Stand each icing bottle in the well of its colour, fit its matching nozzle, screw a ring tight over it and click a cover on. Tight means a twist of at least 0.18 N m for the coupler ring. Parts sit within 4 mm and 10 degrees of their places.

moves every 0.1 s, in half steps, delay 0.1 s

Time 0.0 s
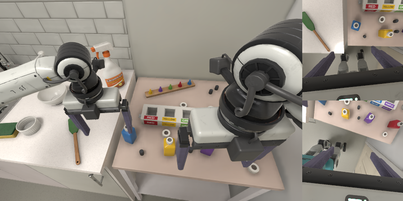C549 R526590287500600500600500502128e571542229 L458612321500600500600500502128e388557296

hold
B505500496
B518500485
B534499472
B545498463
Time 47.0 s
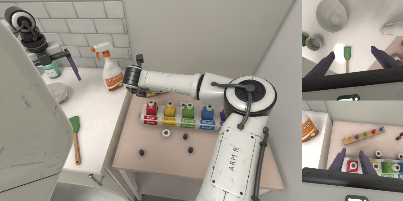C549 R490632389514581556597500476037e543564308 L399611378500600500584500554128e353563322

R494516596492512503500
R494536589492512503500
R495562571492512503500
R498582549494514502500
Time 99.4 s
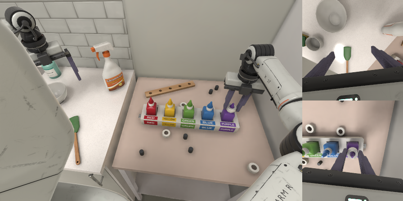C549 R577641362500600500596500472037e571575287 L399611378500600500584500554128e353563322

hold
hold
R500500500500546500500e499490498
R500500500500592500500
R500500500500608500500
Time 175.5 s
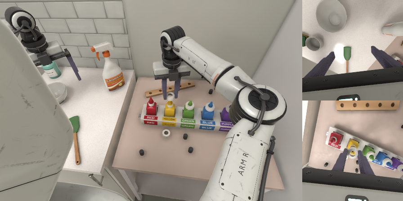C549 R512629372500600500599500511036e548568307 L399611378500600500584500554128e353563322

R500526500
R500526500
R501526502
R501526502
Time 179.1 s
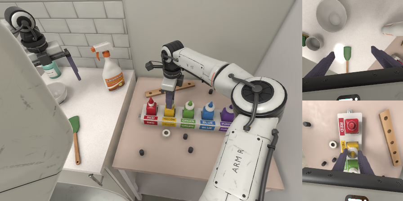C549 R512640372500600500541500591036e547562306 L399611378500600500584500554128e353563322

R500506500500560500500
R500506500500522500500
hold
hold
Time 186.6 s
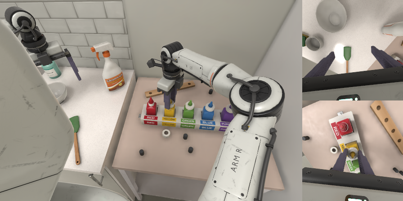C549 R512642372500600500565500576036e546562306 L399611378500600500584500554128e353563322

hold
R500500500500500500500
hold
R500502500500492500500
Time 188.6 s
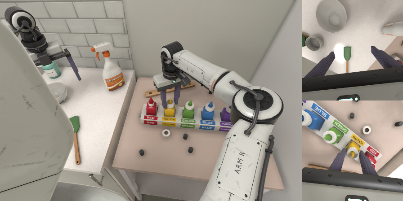C549 R511642372500600499410500456047e549570307 L399611378500600500584500554128e353563322

R500502500500392500500
R498500501500392500500
R500500500500390500500
R501500502500392500500
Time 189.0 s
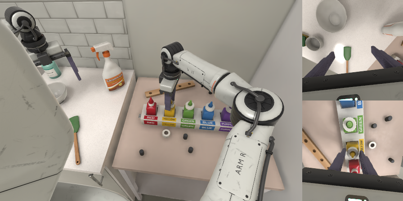C549 R511642372500600500471500404047e549571307 L399611378500600500584500554128e353563322

R500500500500392500500
R500500500500392500500
R500500500500392500500
R500500500500392500500
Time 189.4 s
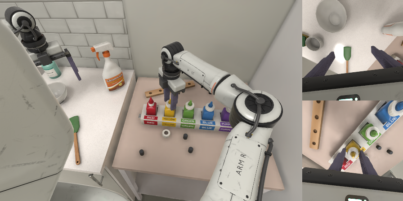C549 R512642372500600500551500414047e550573307 L399611378500600500584500554128e353563322

R500500500500392500500e498498501
R500500500500392500500
R500500500500392500500
R500502500500400500500
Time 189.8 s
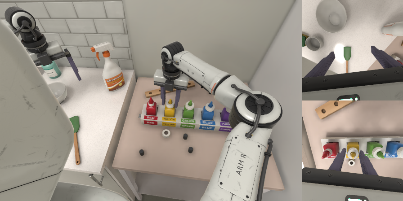C549 R512642372500600500598500480047e550574307 L399612378500600500584500554128e353563322

R500500500500438500500
R500500500500478500500
hold
R500500500500500500475
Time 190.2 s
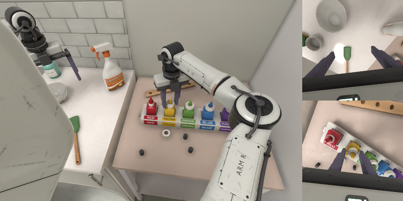C549 R512642372500600500596500528047e550575307 L399611378500600500584500554128e353563322

hold
hold
hold
hold
hold
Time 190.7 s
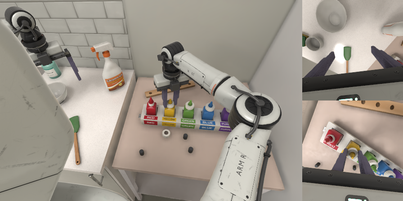C549 R512642372500600500596500528037e550575307 L399611378500600500584500554128e353563322

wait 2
R500500500500544500500
R500500500500588500500
R500500500500600500500
R500500500500602500500e497490502
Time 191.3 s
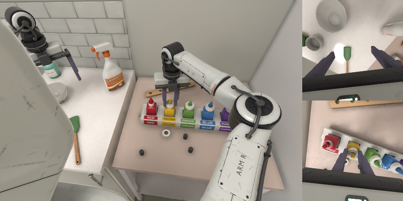C549 R512642372500600500600500495036e550575307 L399611378500600500584500554128e353563322

R499500498500602500500
R499500498500602500500
R497500499500602500500
R497500499498602501500
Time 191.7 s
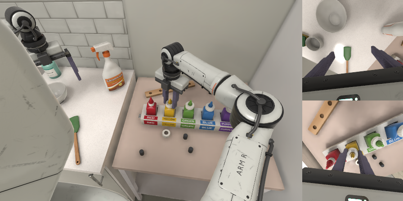C549 R512642372500600501568500427036e550573307 L399611378500600500584500554128e353563322

R497500499498602501500
R500500500501602502500
R500500500501602502500e501486497
R500500500500604500500
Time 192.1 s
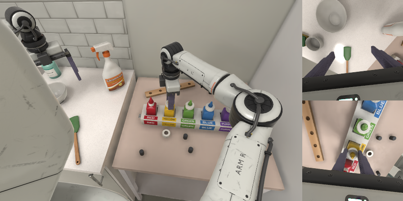C549 R512642372501600500497500400036e549572307 L399612378500600500584500554128e353563322

R498500501500604500500
R498500501500602500500
R500500500501602502500
R500500500501602502500
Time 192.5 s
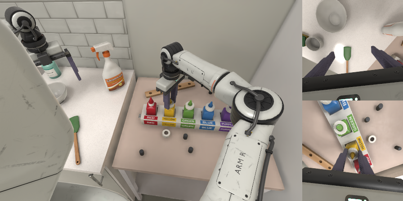C549 R512642372501600500427500432036e549570307 L399611378500600500584500554128e353563322

R498500501501602502500
R498498501500602500500
R498498501500602500500
R498498501501596502500e497486499
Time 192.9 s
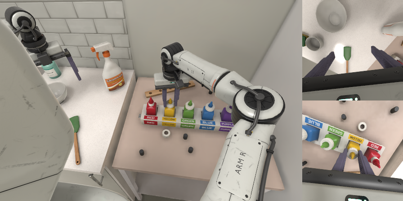C549 R512642372501600500400501503036e549569307 L399611378500600500584500554128e353563322

R498498501501560502500
hold
hold
hold
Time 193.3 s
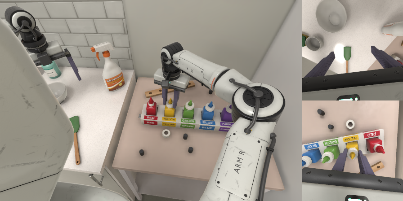C549 R512642372501600500412501547036e548567307 L399611378500600500584500554128e353563322

R498498501501544502500
R498498501501588502500
R498500501501602502500
R498500501500598500500
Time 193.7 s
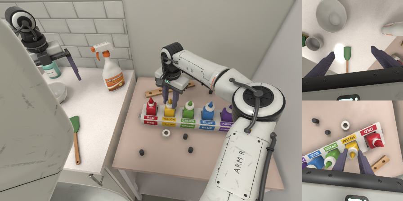C549 R512642372500600500430500572036e548567306 L399611378500600500584500554128e353563322

R497500499500566500500
R498500501
hold
hold
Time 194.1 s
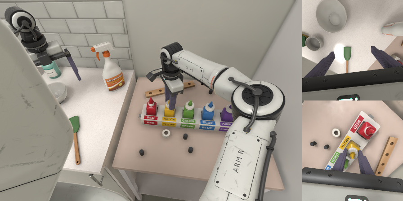C549 R512642372501600500469500595037e547566306 L399611378500600500584500554128e353563322

R501500502501540502500
R501500502501572502500
R498500501500554500500
R498500501500524500500
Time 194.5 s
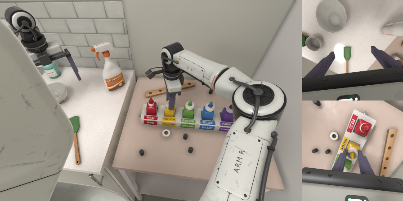C549 R512642372500600500495500600037e548565306 L399611378500600500584500554128e353563322

hold
hold
R501500502500502500514
hold
hold
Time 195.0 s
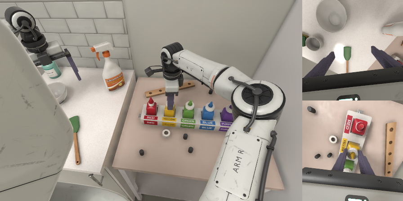C549 R512642372500600500504500600037e547565306 L399611378500600500584500554128e353563322

hold
R500500500500502500500
hold
R499500498500476500500
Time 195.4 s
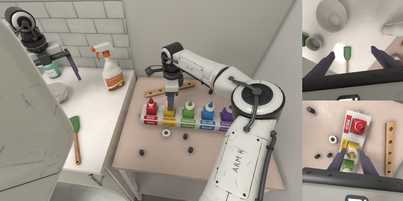C549 R512642372500600500505500600051e547565306 L399611378500600500584500554128e353563322

R499500498500432500500e502502499
R500500500500402500500
R500500500500392500500
R502500499500392500500
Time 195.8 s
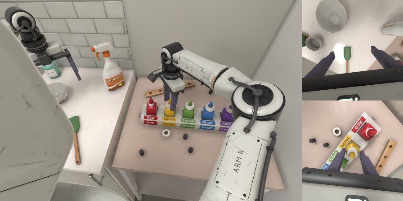C549 R511642372500600500452500588051e548566306 L399612378500600500584500554128e353563322

R500502500500392500500
R500500500500392500500
R500500500500392500500e502504499
R500500500500392500500
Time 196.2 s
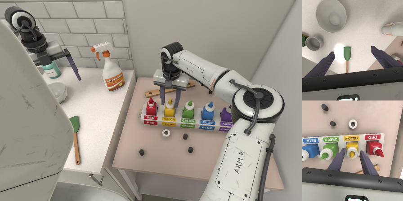C549 R512642372500600500403500524051e548568307 L399611378500600500584500554128e353563322

R500500500500392500500
R500500500500392500500
R500500500500392500500
R500500500500392500500
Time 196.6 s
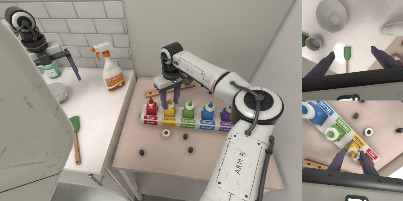C549 R511642372500600500417500445051e549570307 L399611378500600500584500554128e353563322

R502502499500392500500
R500500500498392501500e500502500
R501500502500392500500
R498500501500392500500
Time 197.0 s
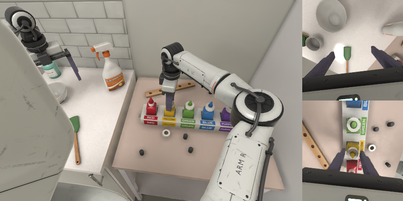C549 R512642372500600500484500401051e549572307 L399611378500600500584500554128e353563322

R500500500500392500500
R500490500500414500500
R500474500500454500500
R498446497500476500500
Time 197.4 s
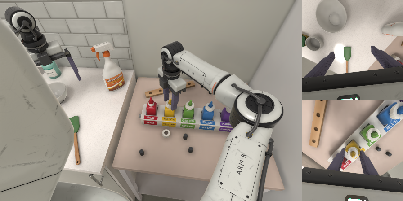C549 R512640372500600500551500414051e550573307 L399612378500600500584500554128e353563322

R497420488500478500500
R491422463500474500500
R484450430500472500500e535468466
R482494412497472499500
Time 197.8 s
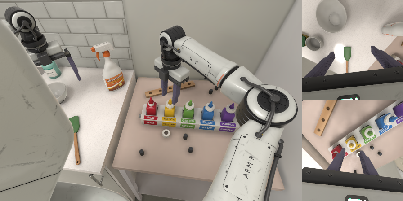C549 R510625366500600501566501425051e551567304 L399612378500600500584500554128e353563322

R483538416497472499500
R486574436498472501500
R492596460498472501500
R496604479498472501500
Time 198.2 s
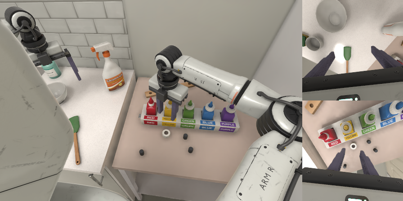C549 R507635350500600501581500441051e560568298 L399611378500600500584500554128e353563322

R496606490498472501500
R498590497500476500500
R499564498500484500500e499520503
R500536500500492500500
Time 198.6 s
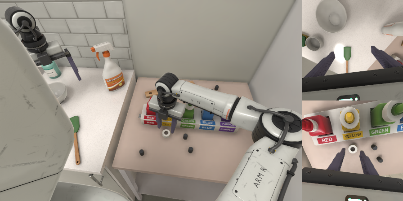C549 R506656348500600500591500458051e562578298 L399612378500600500584500554128e353563322

R500514500500496500500
hold
hold
hold
hold
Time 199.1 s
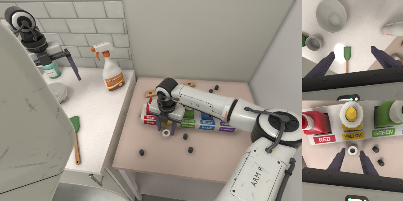C549 R506660348500600500592500461051e561579299 L399611378500600500584500554128e353563322

hold
R498498501
hold
R501498502
hold
R500500500
